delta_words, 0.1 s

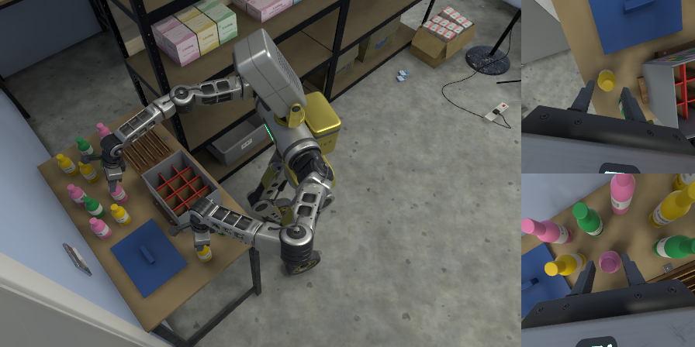R -581 1171 687, -34 93 -16, -44 0 90, 48. L -223 1136 446, -20 98 -4, -20 0 98, 48. Base. Camera 1295, -1 85 53, 100 2 0

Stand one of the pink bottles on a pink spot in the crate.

R down 2 B500500500
